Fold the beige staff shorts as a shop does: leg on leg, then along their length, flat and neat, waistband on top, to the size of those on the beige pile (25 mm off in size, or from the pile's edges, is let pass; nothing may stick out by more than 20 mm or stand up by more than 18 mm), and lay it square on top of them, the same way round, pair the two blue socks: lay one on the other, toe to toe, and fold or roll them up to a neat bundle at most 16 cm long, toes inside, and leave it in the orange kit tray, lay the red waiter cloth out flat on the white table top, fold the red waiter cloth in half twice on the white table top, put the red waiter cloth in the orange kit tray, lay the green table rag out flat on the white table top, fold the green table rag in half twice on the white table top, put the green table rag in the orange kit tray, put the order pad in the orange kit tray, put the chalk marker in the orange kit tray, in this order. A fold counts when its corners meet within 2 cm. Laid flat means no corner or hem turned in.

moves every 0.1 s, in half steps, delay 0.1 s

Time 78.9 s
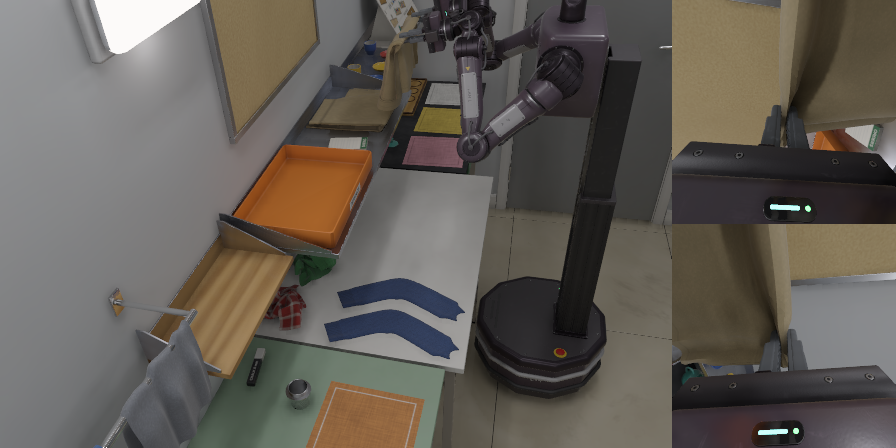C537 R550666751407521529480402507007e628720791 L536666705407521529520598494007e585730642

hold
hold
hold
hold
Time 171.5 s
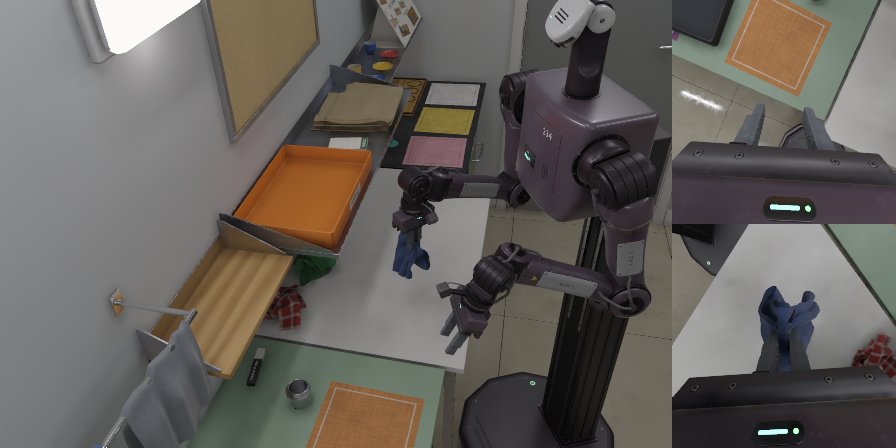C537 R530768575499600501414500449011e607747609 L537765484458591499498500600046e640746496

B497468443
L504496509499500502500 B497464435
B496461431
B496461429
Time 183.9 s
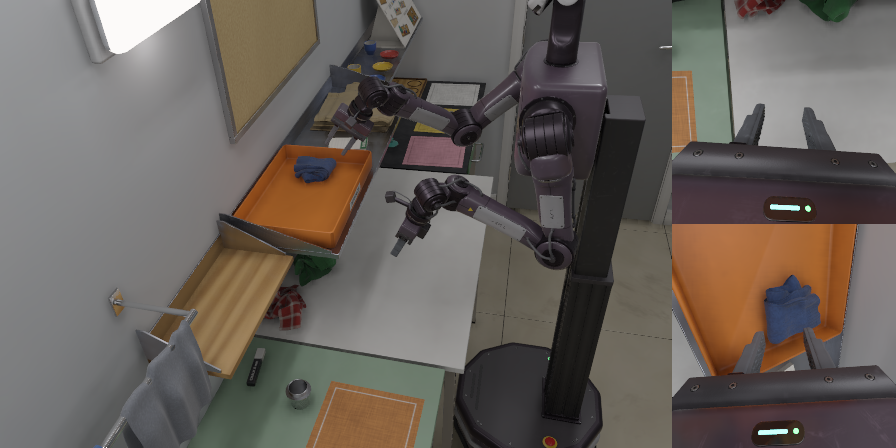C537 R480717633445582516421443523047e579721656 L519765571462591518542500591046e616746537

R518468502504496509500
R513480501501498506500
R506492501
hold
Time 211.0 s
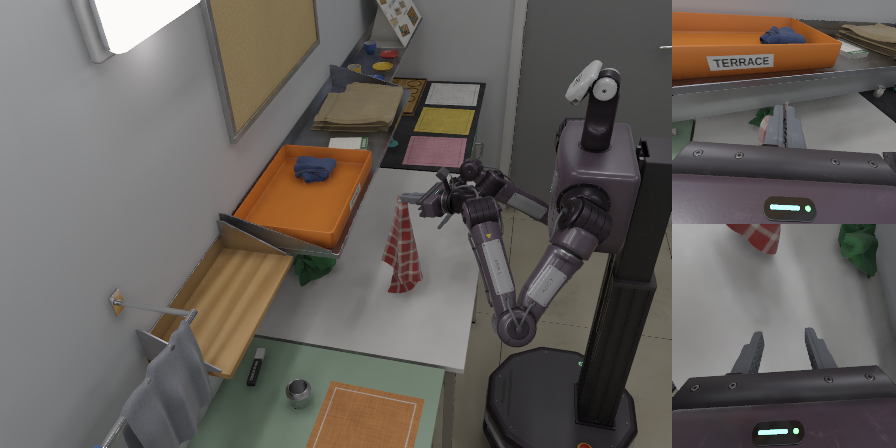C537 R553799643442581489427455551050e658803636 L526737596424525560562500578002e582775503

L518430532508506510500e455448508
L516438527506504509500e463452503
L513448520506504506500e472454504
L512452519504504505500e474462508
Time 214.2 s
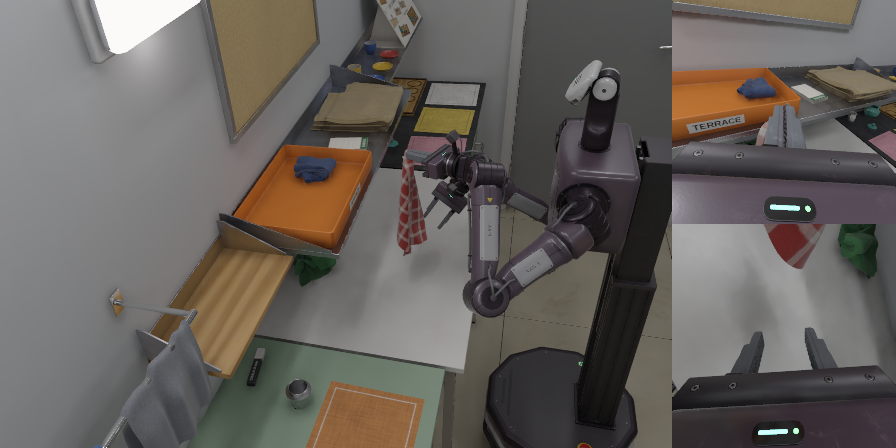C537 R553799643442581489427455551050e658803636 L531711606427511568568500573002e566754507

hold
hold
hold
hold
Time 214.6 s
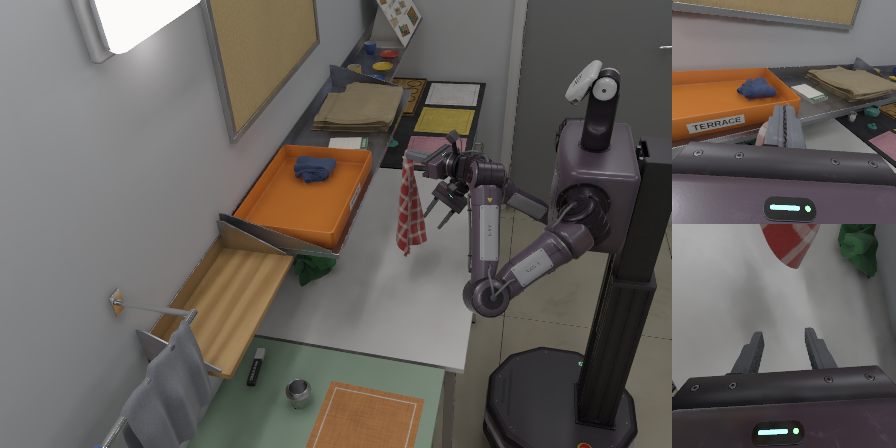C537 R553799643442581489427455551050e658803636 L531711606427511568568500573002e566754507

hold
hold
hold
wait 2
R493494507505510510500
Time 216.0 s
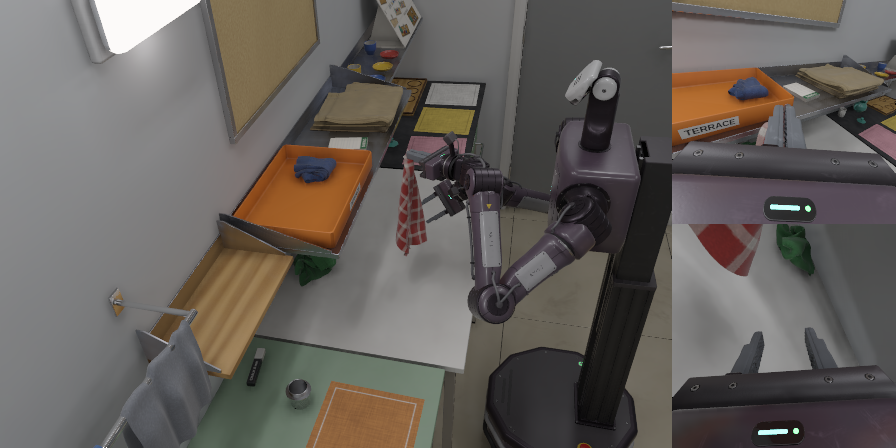C537 R545793648419558511458430558050e667802655 L531711607435510575575500566002e570757503

R489480503495500527500 L506496501500518500500
R488480500495498527500 L506498501500518500500
R489480498494496529500 L506500501500520500500
R492482497490490527500 L504498500500520500500
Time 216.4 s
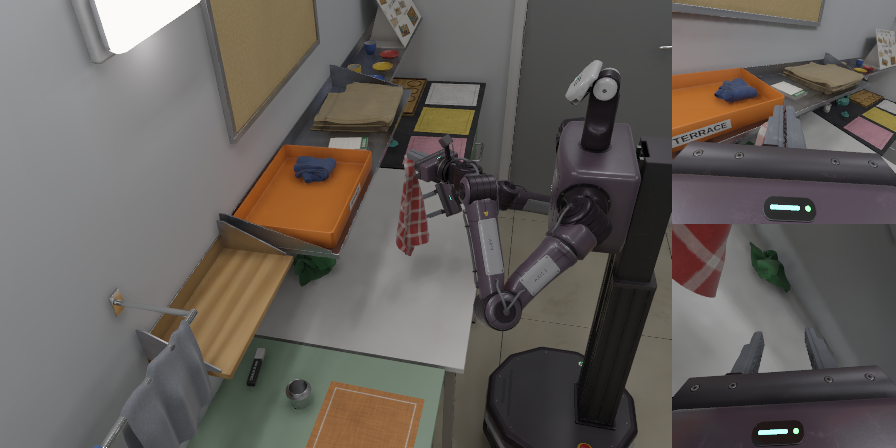C537 R542789649409540511474424560050e675802648 L532711606445510583583500555002e572760501

R494484494488486523500 L506498501500518500500
R495484492487484520500 L506498501500518500500
R497484493486484519500 L506498501500520500500
R498486492482482517500 L504498500500520500500
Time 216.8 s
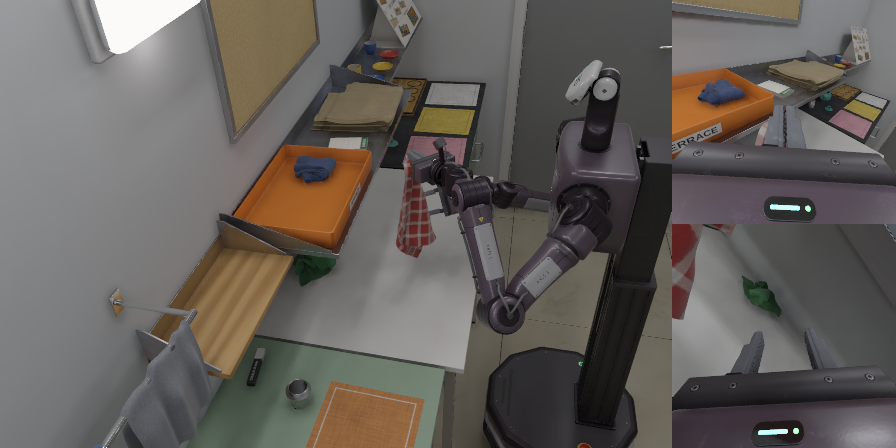C537 R540786647403523500483426565050e680801649 L533711606458510590591500543002e574761500

R501486491480478513500e497498524 L506500501500520500500
R503488492481476512500 L506500501500518500500
R504488490482476510500 L506498501500518500500
R505490491483478504500 L507498500502516501500
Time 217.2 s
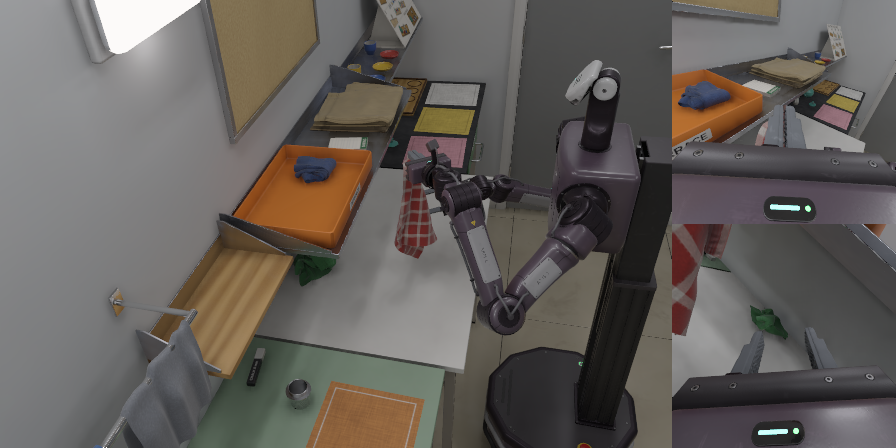C537 R539783645402511482480433572050e680800654 L533711606471510595596500529002e574762500

R507494493484480499500 L506498499502514501500
R506494494484480499500 L504498500500514500500
R506496494485482498500 L504498500499514502500
R506496494485482498500 L504498500500512500500
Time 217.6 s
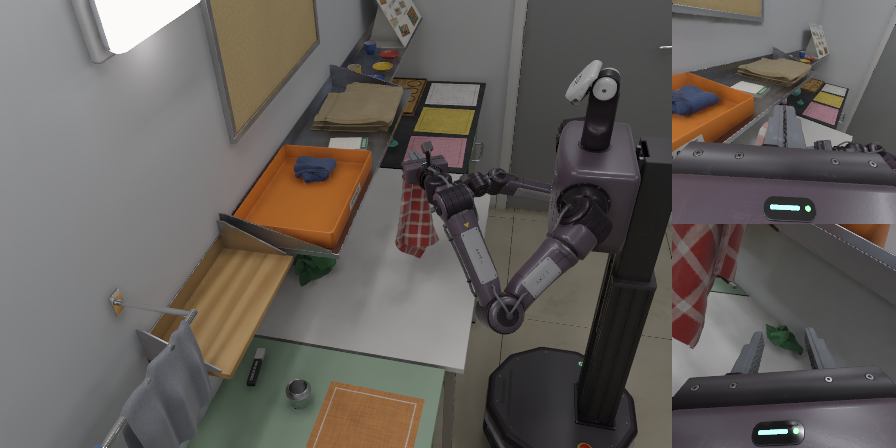C537 R540781644406506466469443576050e678800661 L534711606482510598598500518002e573761501

R506494494485482498500 L504498500500512500500
R509494494484480495500 L506498501500512500500
R510496495484480492500 L504500500500510500500
R511496497483480489500 L504498500500510500500
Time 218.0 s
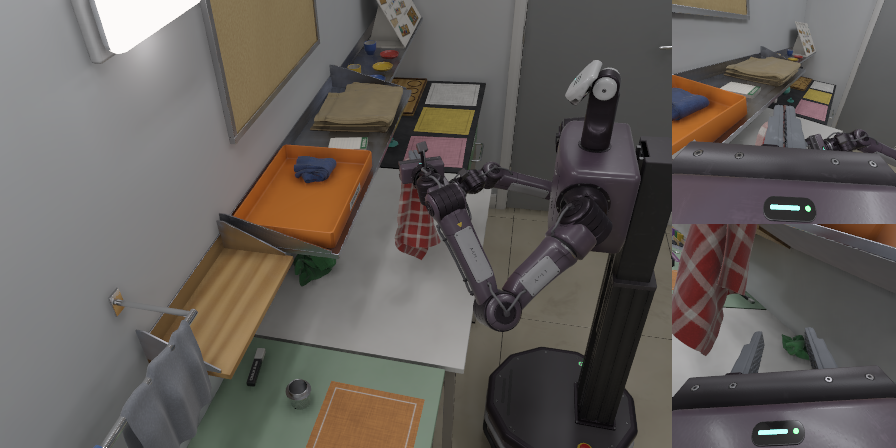C537 R541781642412504453457453577050e674799667 L534711606492510599600500508002e572760502

R512496496483480489500 L504498500500510500500
R512496496483480489500 L504498500500510500500
R512496496483480489500 L504500498500508500500
R513494498485482486500 L504498498499506502500
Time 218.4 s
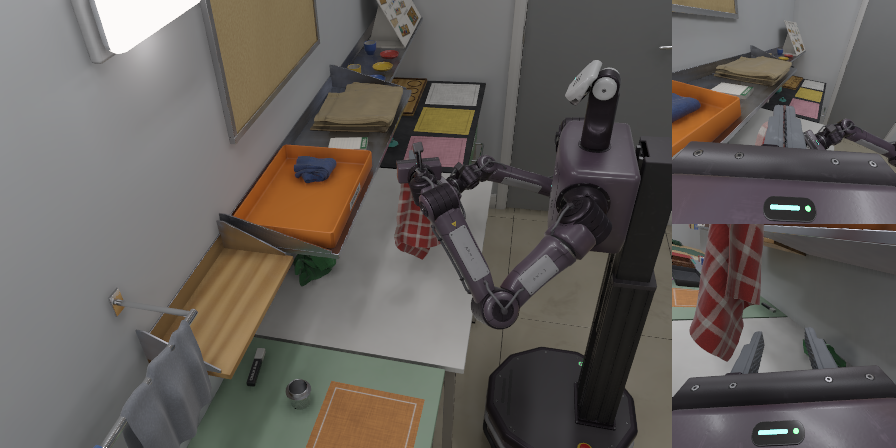C537 R543780641420503439442467575050e670798672 L534711606499510600600500501002e571759503

R514496500484482483500 L503498499500504500500
R514496500483480482500 L504498500500504500500
R514496500484480481500 L504500500500504500500
R514494500486482482500 L503498499500504500500
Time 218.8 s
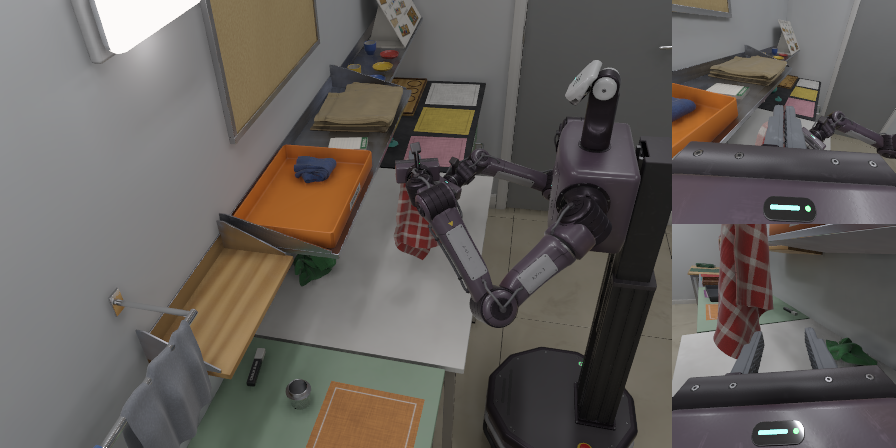C537 R546779641431503428429484568050e665796677 L534711606503510599600500497002e570758503

R513494498484484483500
R510496499490488489500 L504498500500502500500
hold
hold
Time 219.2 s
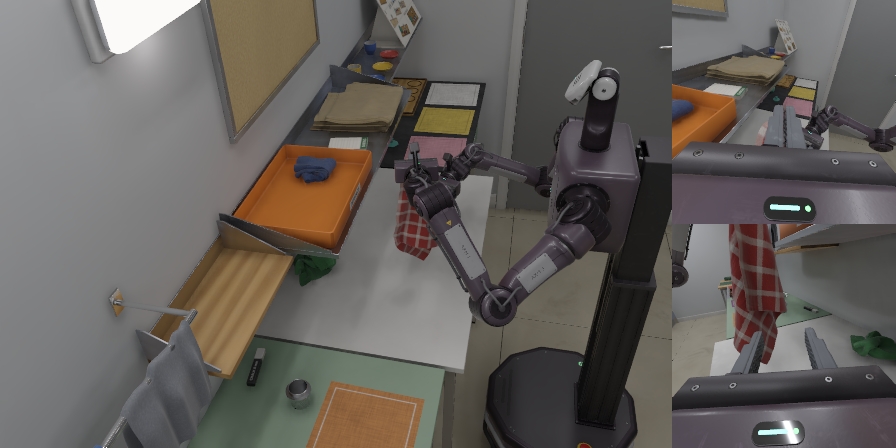C537 R548779641440503420420500560050e661794681 L534711606504510599600500496002e570758503

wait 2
L503500499
R501500498
L504500498
hold
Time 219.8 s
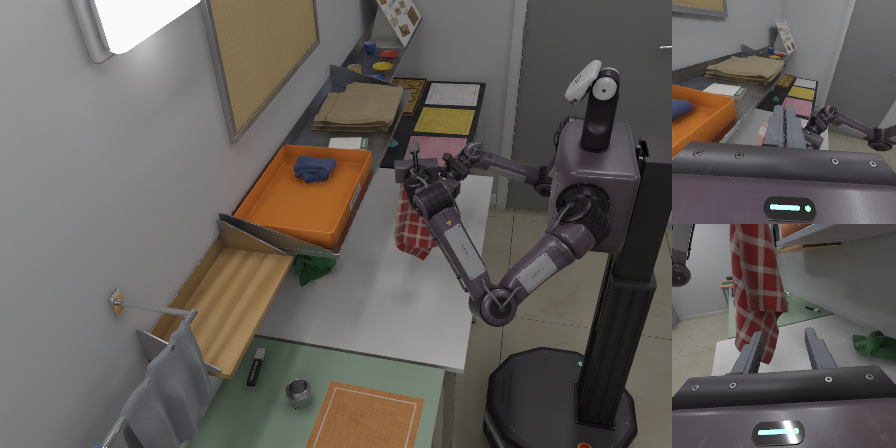C537 R548779641440504420420500560050e661793681 L534711606505510599600500495002e570758503

hold
hold
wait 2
R508496486499506502497
R514492473499510502495
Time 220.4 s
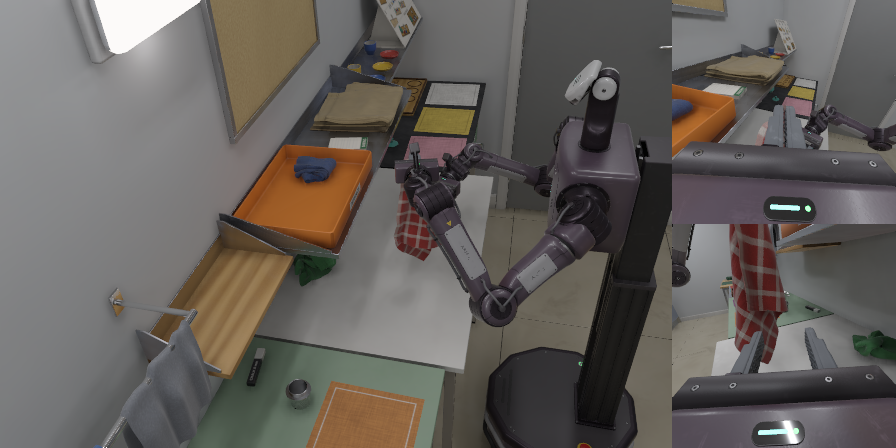C537 R548779641440503420420500560050e661794681 L534711606505510599600500495002e570758503

R517492466499512502500
R516492467499512502496
R516492470497512501500e525516459
R513492471497512501500
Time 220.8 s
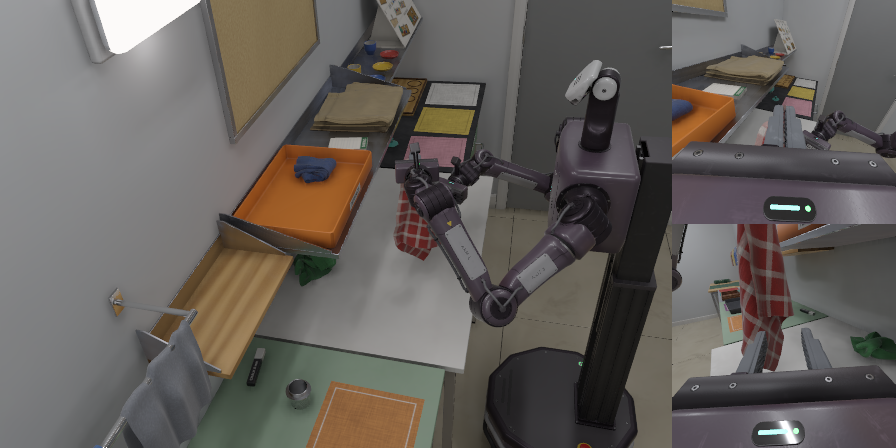C537 R551777633433502426426500567042e667797674 L535711606505510599600500495002e570758503

R508492468499512502500
R503492464500512500496
R503492462500512500500
R502492463499512502500
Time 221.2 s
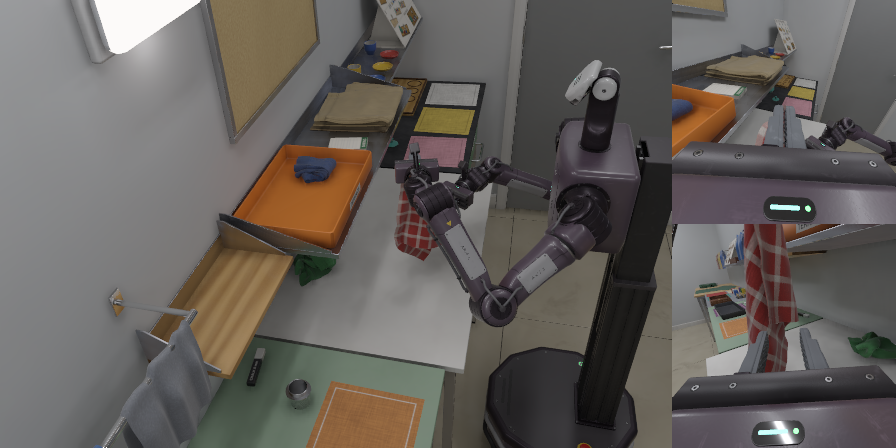C537 R552776626426501433433500574038e673800665 L535711606505510599600500495002e570758503

R502492463499512502500
R502492466499512502500
R503494480499508502500
R503498495500502500497
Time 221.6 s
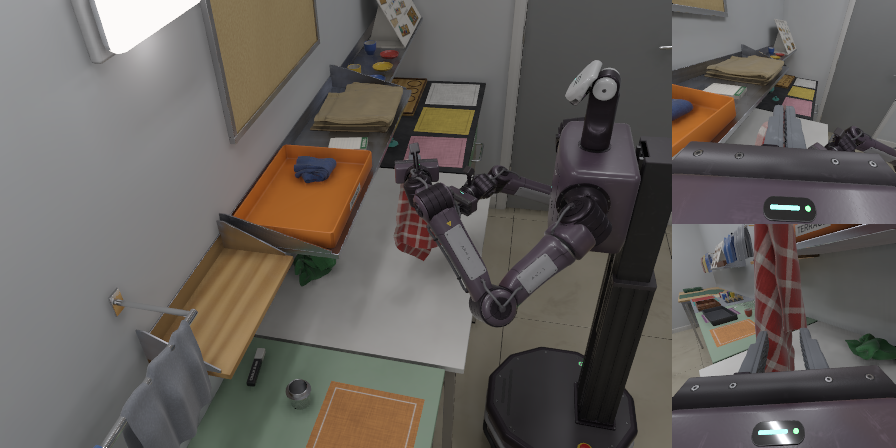C537 R552774618421500439439500579038e677801656 L535711606505510599600500495002e570758503

R504500500500500500500
hold
hold
hold
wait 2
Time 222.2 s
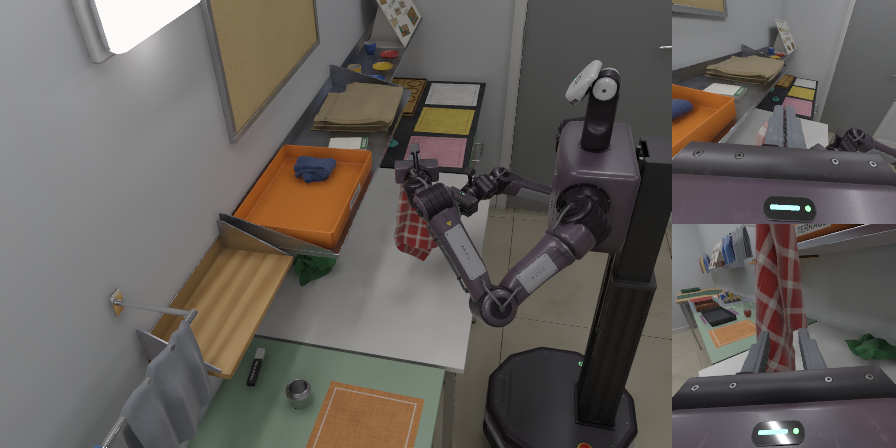C537 R552774618420500440440500580035e678801655 L534711606505510599600500495002e570758503

hold
R497500501500500500494
R492500497500500500488
R490498496
R490498496
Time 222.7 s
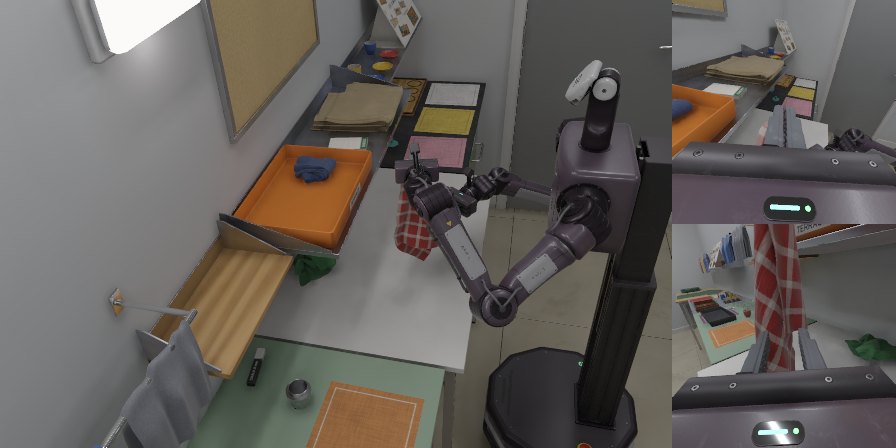C537 R551774618420500440440500580035e676801655 L534711606505510599600500495002e570758503

R486498492
R481498486
R482498487
R487500490
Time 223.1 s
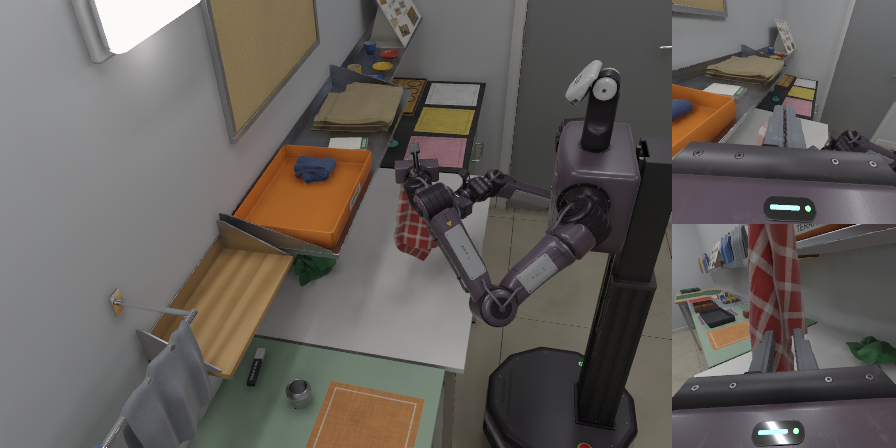C537 R547774615420500440440500580023e672802654 L534711606505510599600500495002e570758503

R491500492
R493498493
R498498496
hold
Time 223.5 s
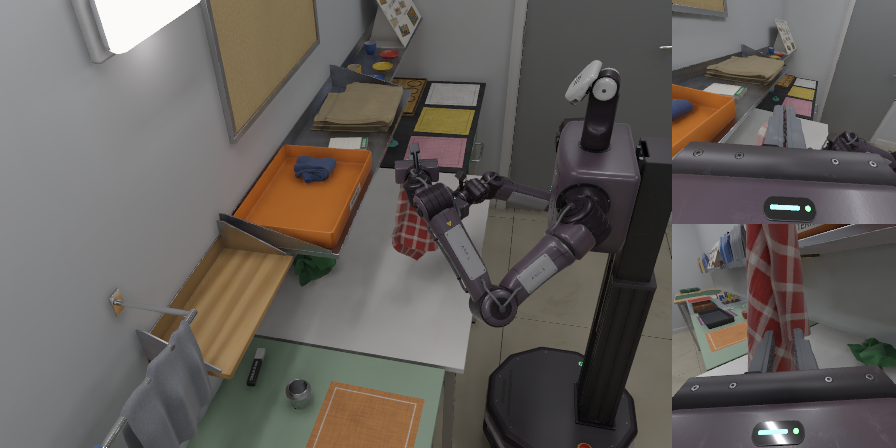C537 R544774613420500440440500580023e669802654 L534711606505510599600500495002e570758503

hold
R502498501
hold
hold
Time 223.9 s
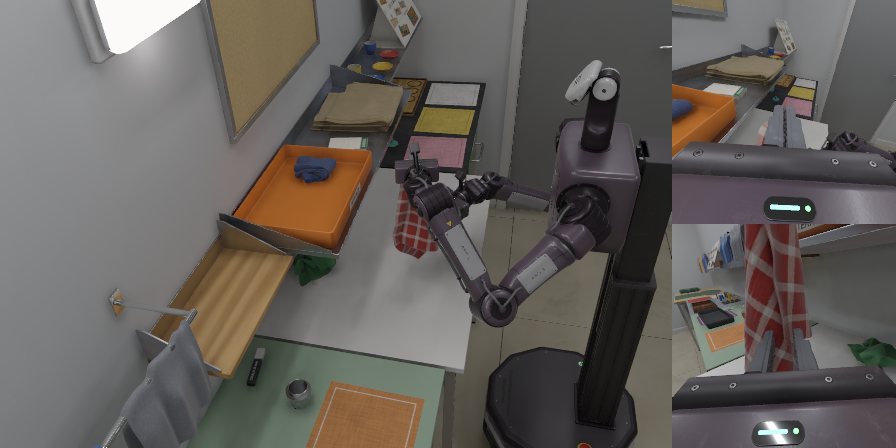C537 R544774613420500440440500580023e669802653 L535711606505510599600500495002e570758503

hold
hold
hold
hold
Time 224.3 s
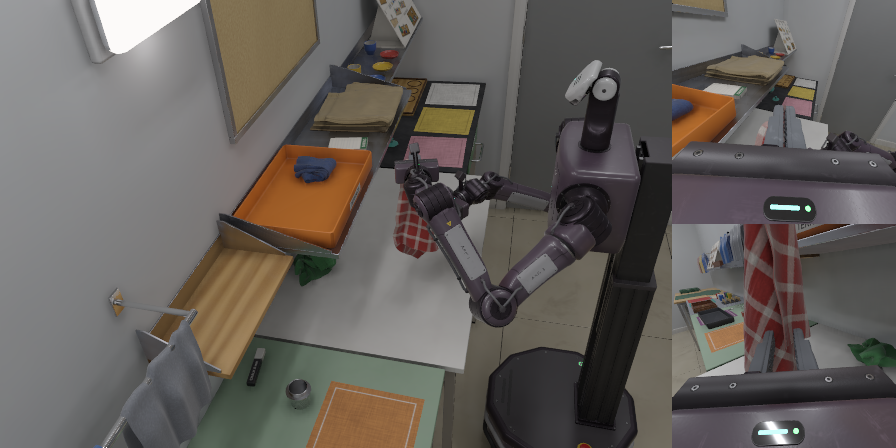C537 R544774613420500440440500580023e669802653 L534711606505510599600500495002e570758503

hold
hold
hold
hold
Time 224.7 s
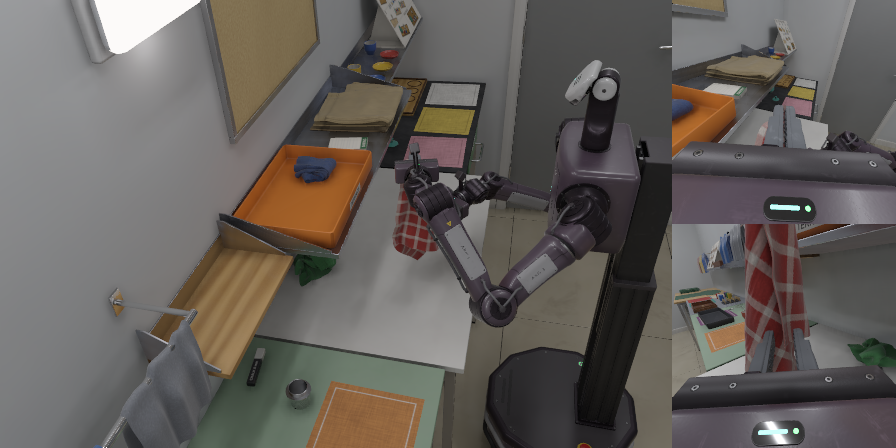C537 R544774613420500440440500580023e669802653 L534711606505510599600500495002e570758503

hold
hold
hold
hold
hold
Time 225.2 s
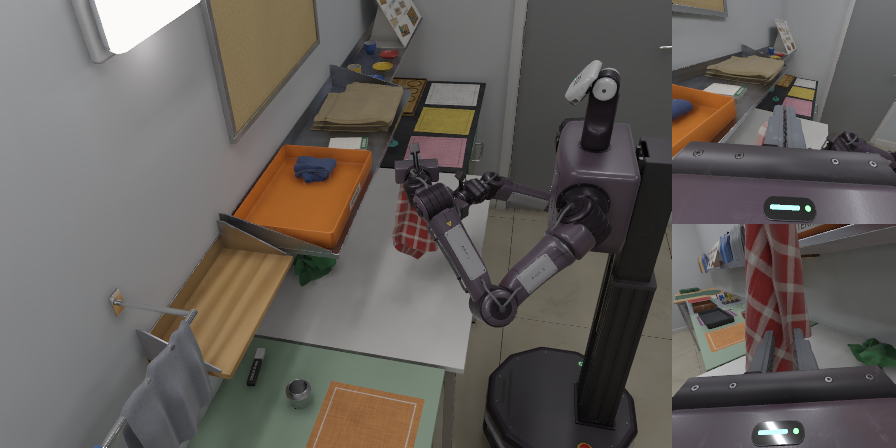C537 R544774613420500440440500580023e669802653 L534711606505510599600500495002e570758503

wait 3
R499498497
R494498494500500500495
R491498492
R493500493
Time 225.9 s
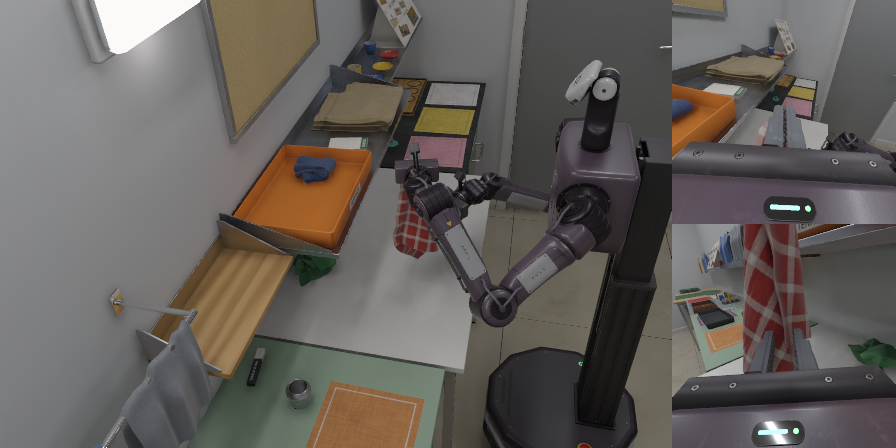C537 R543774613420500440440500580023e668803653 L535711606505510599600500495002e570758503

R498500496
hold
hold
R502498501499500502492
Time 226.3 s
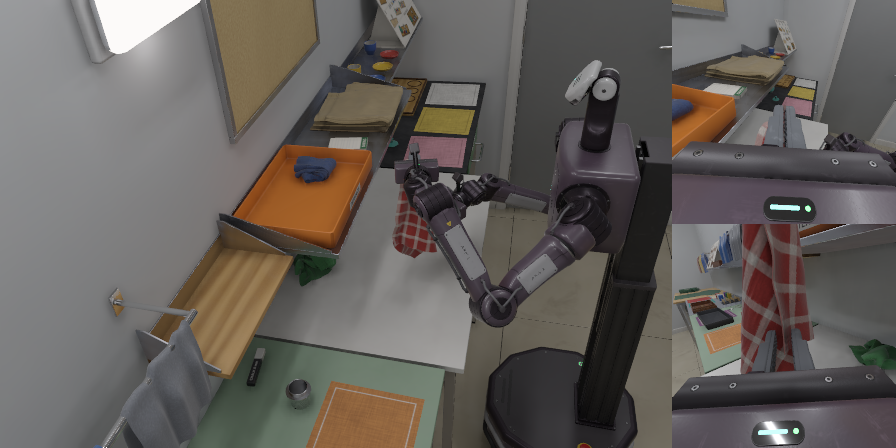C537 R542774611420500440440500580018e667803653 L534711606505510599600500495002e570758503

hold
R502500501500500500500
hold
R503498502
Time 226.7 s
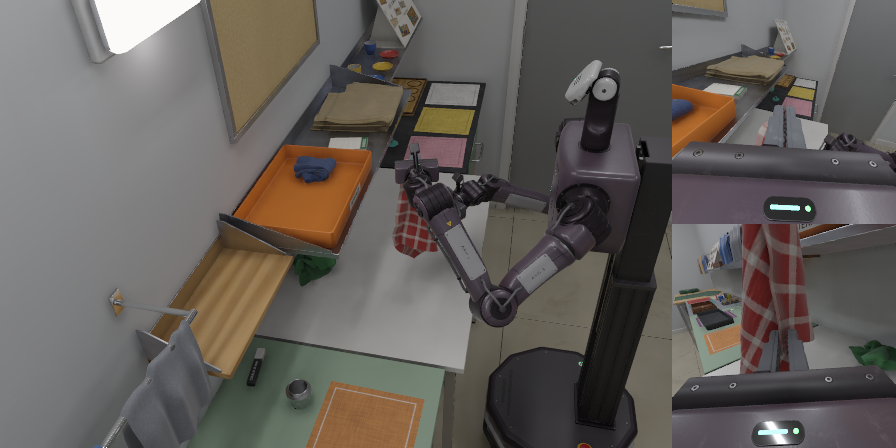C537 R542774611420500440440500580009e667803652 L534711606505510599600500495002e570758503

R503498502500500500495
hold
hold
hold
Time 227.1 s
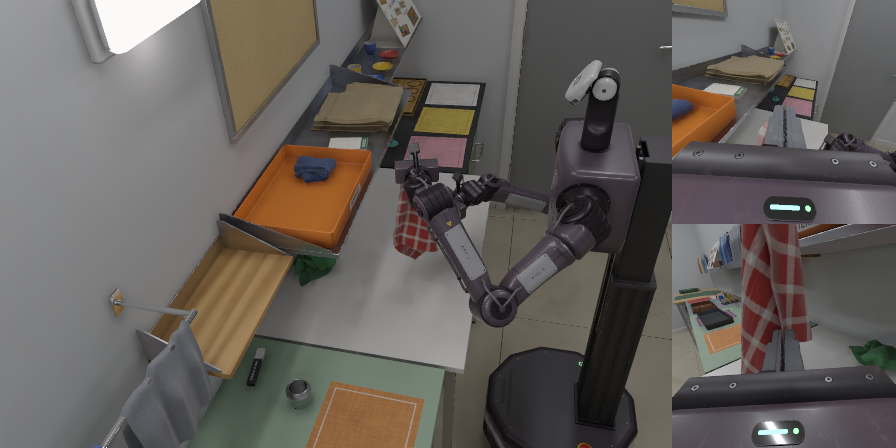C537 R542774612420500440440500580002e667803653 L534711606505510599600500495002e570758503

hold
hold
hold
hold
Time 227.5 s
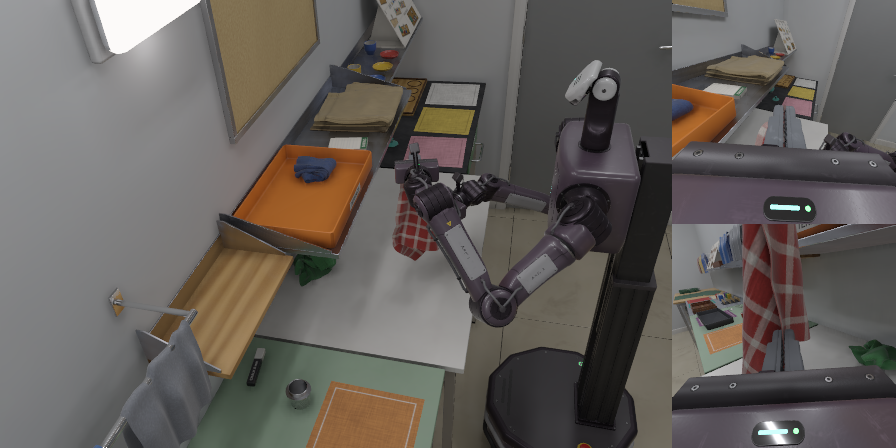C537 R542774612420500440440500580002e667803653 L534711606505510599600500495002e570758503

hold
hold
hold
hold
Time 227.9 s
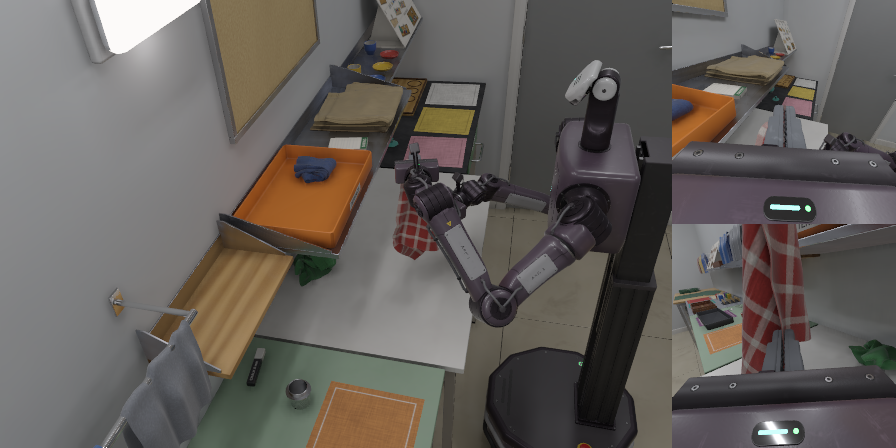C537 R542774612420500440440500580002e667803653 L534711606505510599600500495002e570758503

hold
hold
hold
hold
